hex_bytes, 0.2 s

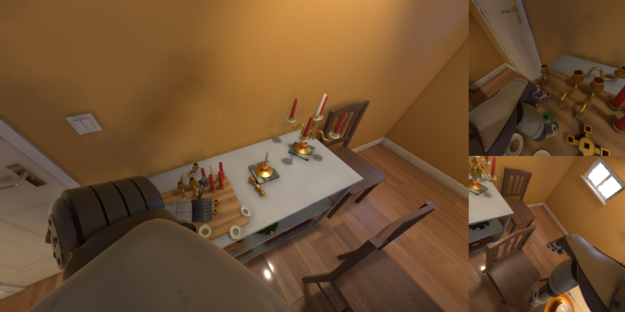R 583 285 -20, 0 100 0, 67 0 74, 96, tips 15 -12 123, 21 106 124, 4 106 125, -13 107 122, -28 104 102. L -198 691 349, 5 92 40, 99 0 -12, 28, tips 15 -17 124, 15 -76 125, 7 -44 74, -10 -40 66, -21 -39 59. Base. Head 42 47. Camera 1606, 0 73 69, 100 0 0

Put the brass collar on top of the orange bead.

80080080080080080000080080080080080080080080080080080080080080080064C65280288C7FD6D9B6E800800800800800800800800800800800800800800800800800800800800
